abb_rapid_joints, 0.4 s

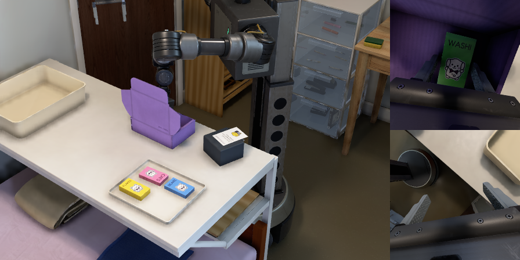R joints 134 29 -126 85 -65 48 -120, 569 -237 1138, 0 27 -96, 100 -1 0, 110. L joints 105 10 -126 120 -69 -14 54, 468 172 841, 25 19 -95, 60 -80 0, 67. Torso joints 690. Base. Camera 819 2009 2124, -22 -79 -58, -96 27 0
T_ROB_R: MoveAbsJ [134.0,28.6,-125.8,85.5,-64.9,47.8,-120.1], vmax, fine, tool0;
T_ROB_R: g_MoveTo 110.0;
T_ROB_L: MoveAbsJ [104.6,9.8,-126.2,120.1,-68.5,-14.1,53.5], vmax, fine, tool0;
T_ROB_L: g_MoveTo 67.3;
Set_torso [690.3];
Set_base [0.0,0.0,0.0];

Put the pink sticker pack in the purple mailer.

T_ROB_R: MoveAbsJ [133.8,28.4,-126.0,85.1,-64.9,48.0,-120.3], vmax, fine, tool0;
T_ROB_L: MoveAbsJ [115.1,7.8,-117.9,121.4,-71.0,-0.8,51.1], vmax, fine, tool0;
Set_base [0.2,0.0,0.0];
